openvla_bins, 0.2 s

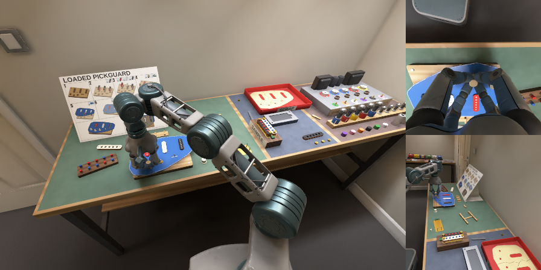R -214 108 689, 0 72 70, -86 -35 37, 11, tips 0 -15 156, 15 0 157, 0 15 157, -15 0 157. Base. Head -3 44. Camera 614, 0 -72 -69

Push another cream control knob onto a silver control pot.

128 131 131 128 128 128 0 128 128 128 128 128 128 128 128 128 128 128 128 128 128 128 128 128
